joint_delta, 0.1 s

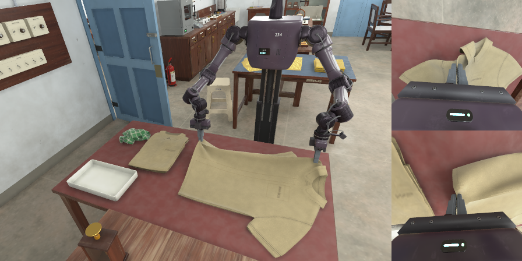R joints 21 31 -11 75 -73 -53 78, 538 -302 132, 21 6 -98, -1 100 6, 2. L joints 23 33 -16 75 -72 -53 -10, 539 312 132, 21 0 -98, 98 0 21, 3. Torso joints 915. Base. Camera 1562 144 932, -76 -35 -55, -38 92 -7

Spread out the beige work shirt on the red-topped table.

R491542472555501540548498 L480513516550489500522498 B500500500
